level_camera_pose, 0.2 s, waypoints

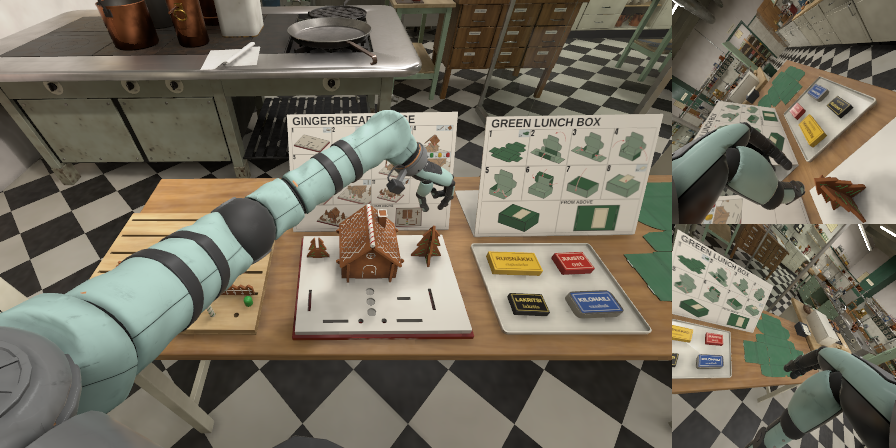R 499 210 133, -1 100 -1, 73 1 68, 81, tips 13 -10 103, 18 89 104, 3 90 105. L 195 448 491, 9 100 3, -99 9 -9, 9, tips 12 -24 104, 13 -54 105, 5 -37 62. Base. Camera 1486, -1 71 70, 100 1 0
R625553283499600499573501568081t500500500i500500500m500500500 L549612373509600503401509491009t500500500i500500500m500500500 B500500500

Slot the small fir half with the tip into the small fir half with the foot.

R625553283500600499573501568081 L539608372509600503403509479009
